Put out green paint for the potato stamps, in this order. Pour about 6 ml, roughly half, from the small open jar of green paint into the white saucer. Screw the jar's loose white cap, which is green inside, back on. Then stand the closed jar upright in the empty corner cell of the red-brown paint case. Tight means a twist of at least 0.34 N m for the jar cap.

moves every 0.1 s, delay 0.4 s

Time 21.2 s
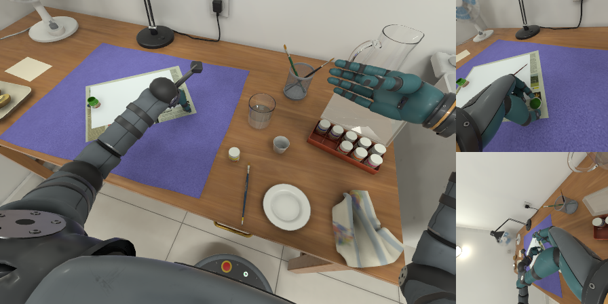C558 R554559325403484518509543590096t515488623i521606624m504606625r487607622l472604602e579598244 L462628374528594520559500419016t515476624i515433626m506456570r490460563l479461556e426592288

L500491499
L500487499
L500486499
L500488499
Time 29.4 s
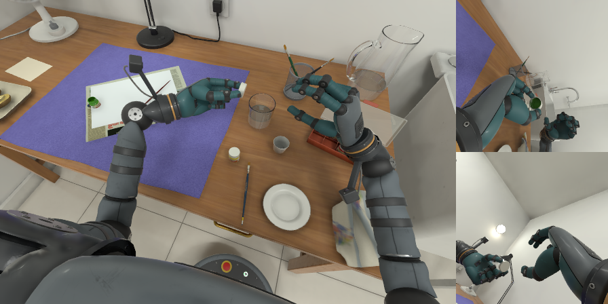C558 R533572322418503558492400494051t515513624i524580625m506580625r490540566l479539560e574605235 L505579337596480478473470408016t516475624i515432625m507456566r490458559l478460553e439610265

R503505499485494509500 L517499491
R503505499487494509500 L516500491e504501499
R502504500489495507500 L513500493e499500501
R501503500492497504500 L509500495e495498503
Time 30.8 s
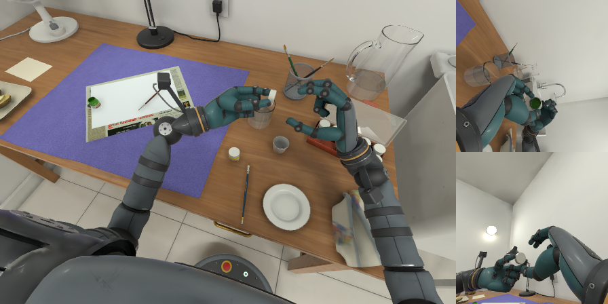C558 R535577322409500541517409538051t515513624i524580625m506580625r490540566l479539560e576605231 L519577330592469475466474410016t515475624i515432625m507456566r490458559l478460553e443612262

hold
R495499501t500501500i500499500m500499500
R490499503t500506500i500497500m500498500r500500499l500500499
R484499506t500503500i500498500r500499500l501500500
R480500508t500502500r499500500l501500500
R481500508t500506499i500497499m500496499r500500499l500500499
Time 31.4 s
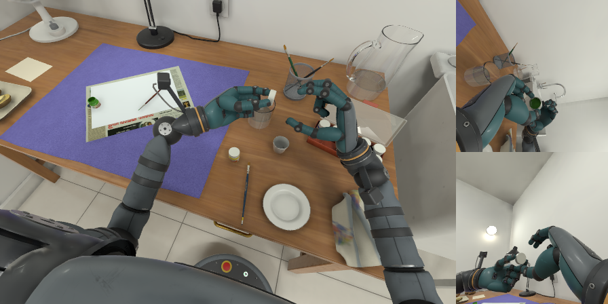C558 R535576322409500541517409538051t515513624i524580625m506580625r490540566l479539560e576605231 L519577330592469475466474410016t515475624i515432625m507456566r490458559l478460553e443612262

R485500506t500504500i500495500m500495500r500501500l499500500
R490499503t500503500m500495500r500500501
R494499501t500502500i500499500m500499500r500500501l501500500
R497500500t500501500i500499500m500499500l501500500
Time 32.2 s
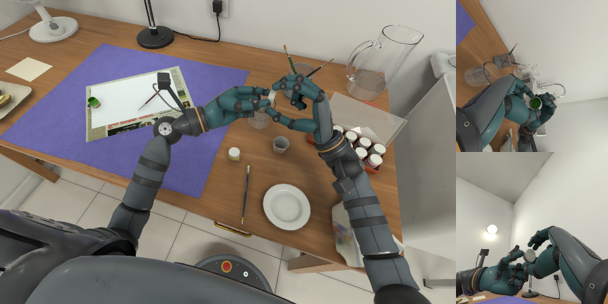C558 R523576327409500541517409538037t515521624i524573625m506573625r490540566l478539559e570606236 L519577330591469475466474410016t515475624i515432625m507456566r490458559l478460553e443612261

Rt500504500i500495500m500496500
Rt500504500i500495500m500496500
Ri500495500m500495500
Rt499500500i500499500m500499500
Rt500504499i500498499m500498499r500500499
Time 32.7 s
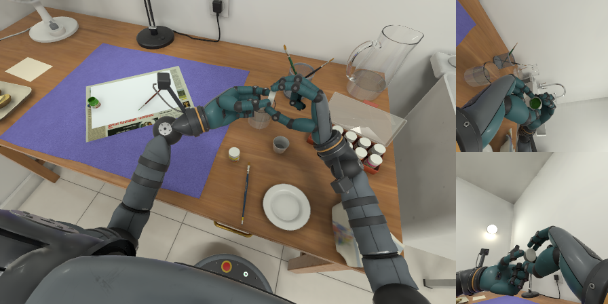C558 R523576327409500541517409538032t515524624i524571625m506571625r490540566l479539559e570606237 L519577330591469475466474410016t515475624i515432625m507456566r490458559l478460553e443612261

Rt500509498i499497499m500497498r500500497l500500497
Rt501509498l501500497
R500499499i499496499m500496499r500500497
Rm500495499r500500497l501501498
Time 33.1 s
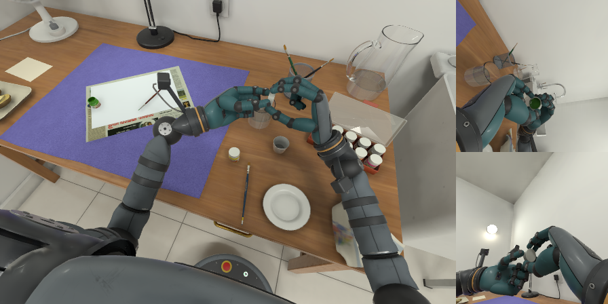C558 R523576327409500541517409538027t515525625i524567626m506568626r490540566l479539559e570606236 L519577330592469475466474410016t515475624i515432625m507456566r490458559l478460553e443612261

Rr500500497l500500498
Rr500500497l500500498
Rr500500497l500500498 Lt500496499i501504499
Lt500499500i500501500
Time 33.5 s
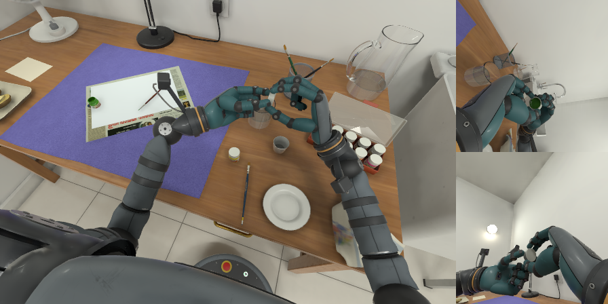C558 R523576327409500541517409538026t515527624i523567625m506568625r490540563l479539557e570606236 L519577330592469475466474410016t515475624i515432625m507456566r490458559l478460553e443612261

Rt500508498r500501498l500501498 Lt500501500i500499500
Lt500501500i500499500
Lt500502500i500498500
Rr499501499l500501499 Lt500503500i500498500
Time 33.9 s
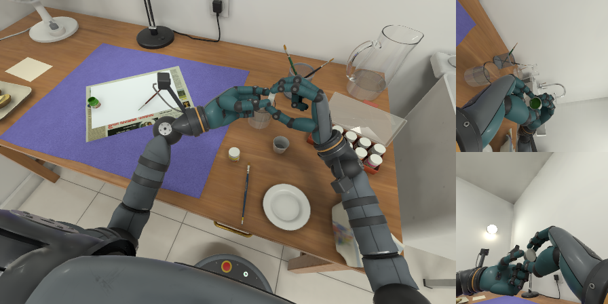C558 R523576327409500541517409538026t516526624i523567625m506568625r490540559l479540553e570606237 L519577330591469475466474410016t515475624i515432625m507456566r490458559l478460553e443612261

Lt500505500i500495500m500500501r500500501l500500501
Lt500506500i500494500m500500504r500500502l500500502
Rr500501499 Lm500500506l500500503
Lm500500505r500500502l500500503
Lm500500503r500500502
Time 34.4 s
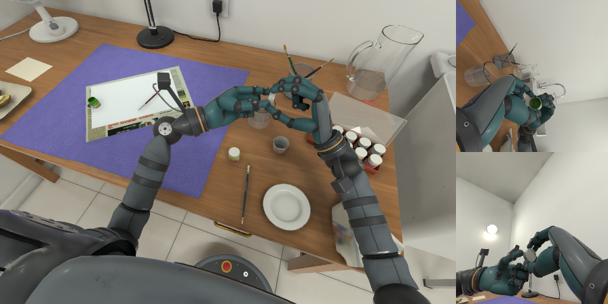C558 R523576327409500541517409538026t516526624i523567625m506568625r490541557l478541552e570606237 L519577330591469475466474410020t514478625i515429626m507456566r490458559l478460553e443612261

Lt501500500m500500502l500500502
L499500499t500501500i500498500r499500502
L495500501t500502500i500497500
L489500504t500502500l501501501
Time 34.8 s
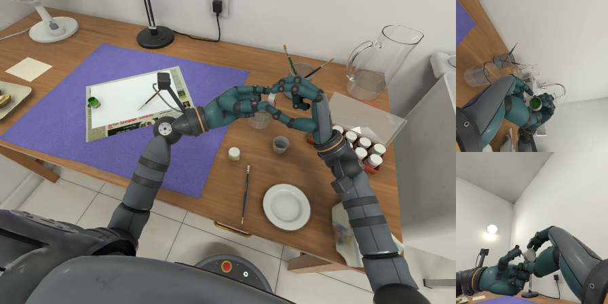C558 R523576327409500541517409538026t516526624i523567625m506568625r490542556l478541551e570606237 L519577330591469475466474410028t514483624i515424626m507457572r490458561l478460556e443612261

L480499508r500501501
L474499510t500502500i500498500
L470500511501499503500t500508500i500493500r500501501l500501501
L469500510501498507500t500513500i500488500r500501501
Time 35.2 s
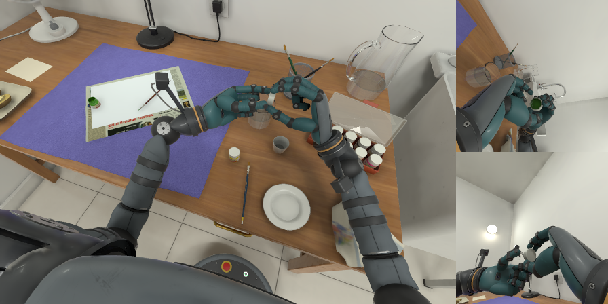C558 R523576327409500541517409538026t516526624i523567625m506568625r490542556l478541551e570606237 L517577330592469475466474410031t515485624i515421626m507457574r490458564l478460558e443612262

L468501509502497510500t500513500i500488500
L468502508503496513500
L469502507503495516500
L468502507503494517500
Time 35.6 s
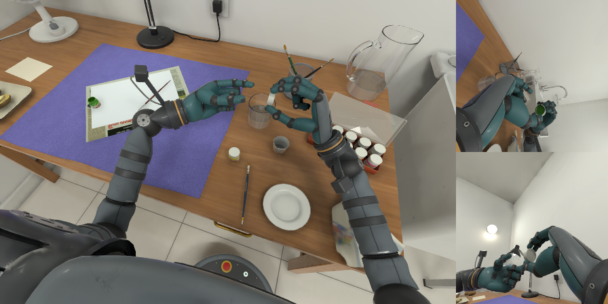C558 R523576327409500541517409538026t516526624i523567625m506568625r490542556l478541551e570606236 L506577335593472475468474409039t514490625i515416626m507457574r490459565l478461560e437610263

L468502506503494517500
L469502507503494517500
L470503507503494517500
L469502507503494517500
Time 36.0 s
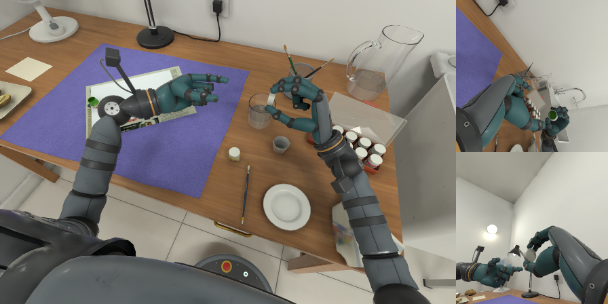C558 R523576327409500541517409538026t516526624i523567625m506568625r490542556l478541551e570606236 L492579339598494481480472406054t514501625i515406626m507457574r490460566l478461560e425605265

L469502506503494517500
L470502506503494517500
L470503506503494517500
L470502507503494517500
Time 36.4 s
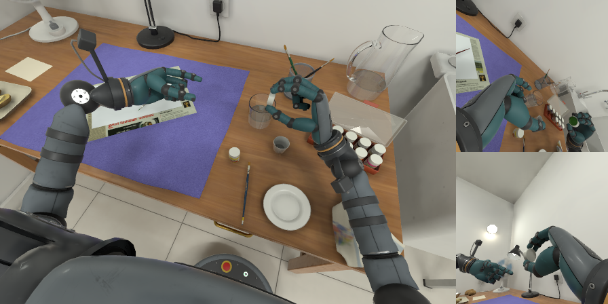C558 R523576327409500541517409538026t516526624i523567625m506568625r490542556l478541551e571606236 L477582344598520491497473404055t514501625i515406626m507457574r490460566l478461560e414597266

L471502507503494517500
L471503506503494517500
L471503506503494517500
L470503507503494517500
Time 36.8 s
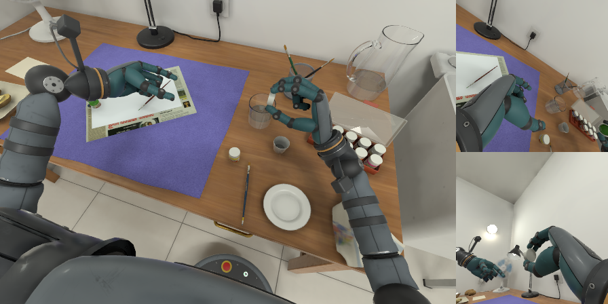C558 R523576327409500541517409538026t516526624i523567625m506568625r490542556l478541551e571606237 L463584347589545501512478403055t514501625i515406626m507457574r490460566l478461560e406590265

L470504507503494517500
L470505507502494516500t500503500i500496500
L468508509501493514500t500505500i500494500
L465511511500492512500
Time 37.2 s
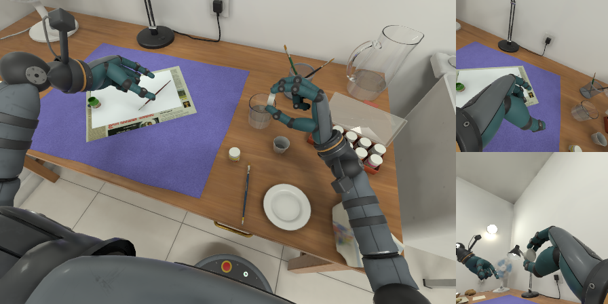C558 R523576327409500541517409538026t516526624i523567625m506568625r490542556l478541551e571606237 L449586351574566512526488404055t514501625i515406626m507457574r490460566l478461560e402583265

L463515513498492510500t501502500
L461518514497491509500
L459519515497490508500
L459520516497490507500
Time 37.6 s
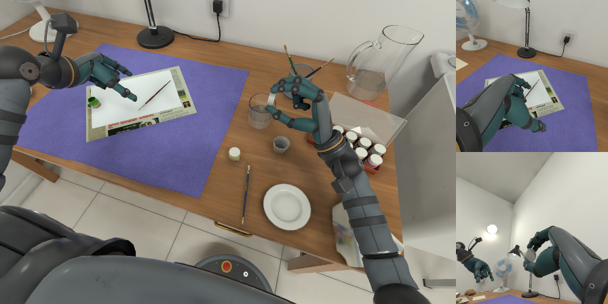C558 R523576327409500541517409538026t516526624i523567625m506568625r490542556l478541551e571606237 L434590356556581520537497407061t514505625i515400626m507457574r490460566l478461560e399579264

L459520516497490506500
L459520516497490507500
L459520516497490507500
L461520516497491506500
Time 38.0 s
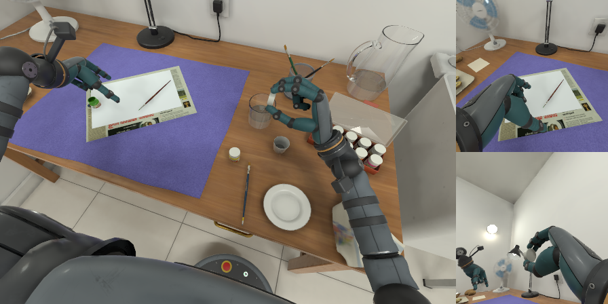C558 R523576327409500541517409538026t516526624i523567625m506568625r490542556l478541551e571606236 L415599363542588522550498413063t515506625i515400626m507457574r490460566l478461560e398576266

L466519515498494504500
L472516513500497502500
L482512508500498501500
L490508505
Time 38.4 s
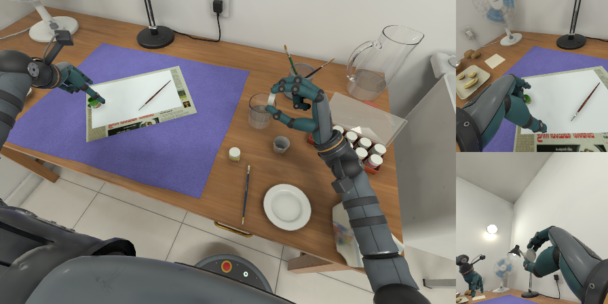C558 R524576327409500541517409538026t516526624i523567625m506568625r490542556l478541551e571606236 L396609371530593522562499422063t515506625i515400626m507457574r490460566l478461560e398572272

L497503502501500501500
hold
Rt499508498i500497499r500501499 L501499498
hold
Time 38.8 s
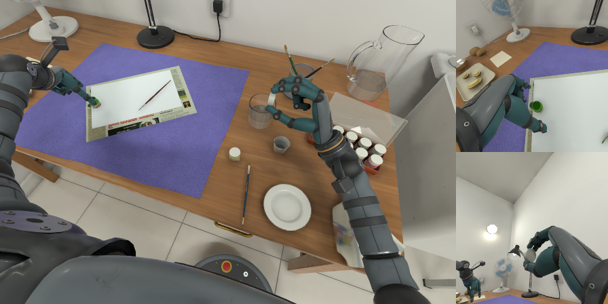C559 R524574332409500542517409538026t516526624i523567625m506568625r490542556l478541551e570604240 L386613382527594521565499424063t515506625i515400626m507457574r490460566l478461560e402570286

L501499499
hold
hold
R501499500500501500500
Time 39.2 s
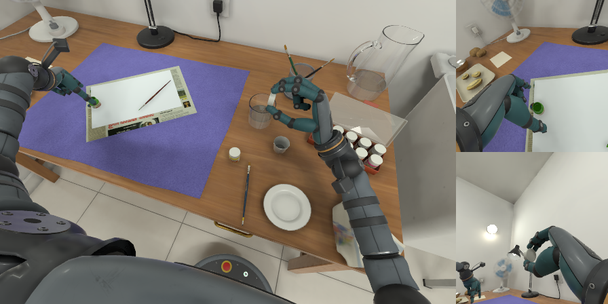C558 R524576327409500541517409538026t515526624i524567625m506568625r490543556l478541551e571606236 L384616377526594522566500425063t515506625i515400626m507457574r490460566l478461560e404573282

R503497501500503499500
R504495503499504498500
R505494505499506497500e509495501
R506493506499508497500e512494501
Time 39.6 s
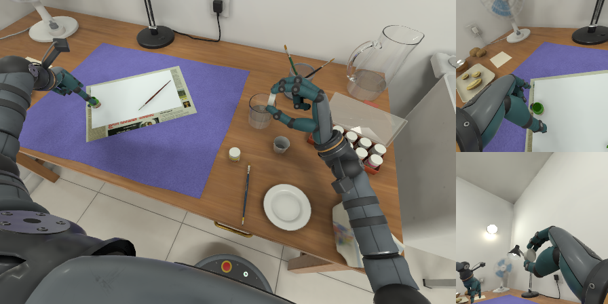C558 R524576327409500541517409539026t514526624i524567625m506568625r490543556l478541551e571606236 L384616377526594522566500425063t515506625i515400626m507457574r490460566l478461560e404573282

R507493508497509496500t501508499i500497500m500495498e513493500
R508492509497510495500e514492501
R509492510496512494500e515490501
R509492511495513493500e517488502
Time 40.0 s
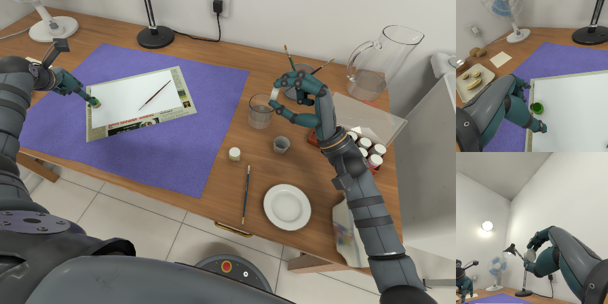C558 R525574330412504548517409538026t514526624i524567625m506568625r490543556l478541551e573605236 L384616377526594523566500425063t515506625i515400626m507457574r490460566l478461560e404573282

R509494511494513493500e517487503
R510496511492513492500e516486504
R509499510490513491500
R508502509489513490500e512486507
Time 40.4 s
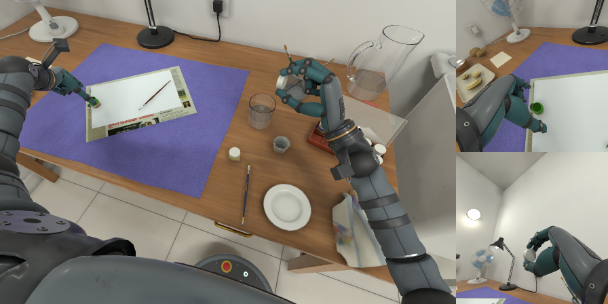C558 R529572335422514561516410541026t515526625i524566625m506568625r490543556l478541551e580601236 L384616377526594523566500425063t515506625i515400626m507457574r490460566l478461560e404573282

R506507507487511489500e508490508
R503512503484509488500e503493509
R501516500483506487500e500495510
R502520498481503487500e498496511
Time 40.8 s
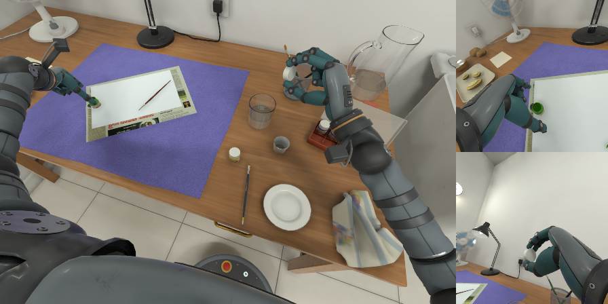C558 R534571341439532572514414550026t515526625i524566625m506568625r490543556l478541551e587595237 L384616377526594523566500425063t515506625i515400626m507457574r490460566l478461560e404573282

R505524497479503486500t502508498e498495513
R510525496479503486500e499493514
R515525495479503487500e500492513
R519525492479504488500e500492512
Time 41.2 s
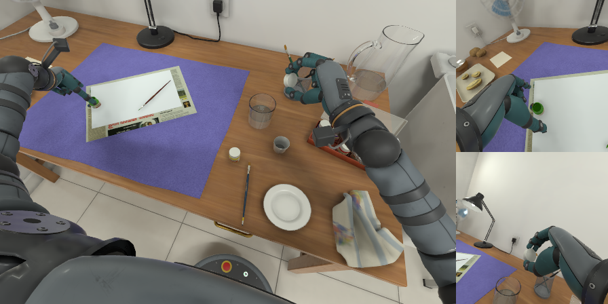C558 R535578343456560567505427568026t515526625i524566625m506568625r490543556l478541551e589592240 L384616377526594523566500425063t515506625i515400626m507457574r490460566l478461560e404573282

R520524487480504488500e500494509
R520524482481504489500e500496505
R520522477482504490500e502497501
R521519472483503491500e505497497
